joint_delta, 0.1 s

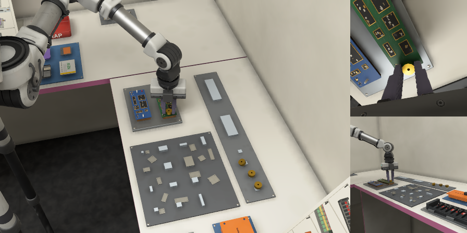R joints -61 108 111 117 82 64 -121, 666 56 38, -1 0 -100, 94 -34 -1, 21. Torso joints 663. Base. Camera 389 -861 1018, 21 65 -73, 95 -31 0

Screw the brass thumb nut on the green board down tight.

R493488490503513510785480 B500500500
